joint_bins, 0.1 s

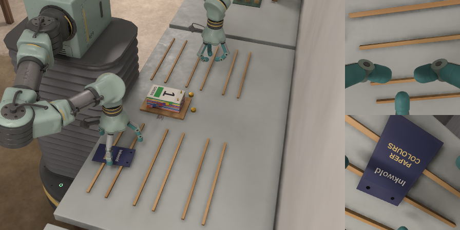R joints 87 76 -100 141 -131 99 122, 300 -322 51, 1 1 -100, -8 100 1, 137, tips 0 -77 147, 66 39 147, -66 38 147. L joints 81 35 -77 101 -138 122 135, 501 167 101, 0 0 -100, -39 92 0, 30, tips 0 23 132, 20 -11 132, -20 -12 132. Torso joints 267. Base. Camera 690 -1065 968, -19 70 -69, 96 29 2

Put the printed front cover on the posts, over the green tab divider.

128 128 128 128 128 128 128 244 128 128 128 128 128 128 128 128 128 128 128 128 128 128 128 128 53 128 128 128 128 128 128 128 128 128 128 128 128 128
